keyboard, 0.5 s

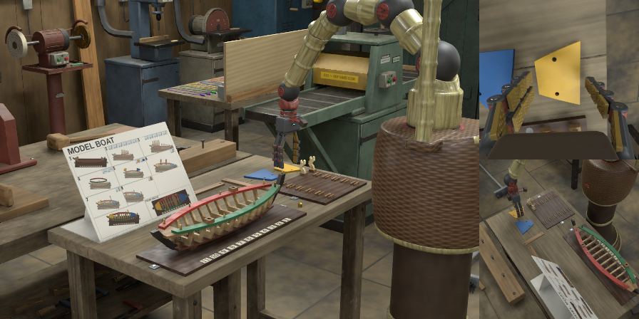R 183 801 2594, 0 100 0, 72 0 69, 84. Camera 828, 0 29 96, 100 0 0

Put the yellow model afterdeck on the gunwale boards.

> a2 f3
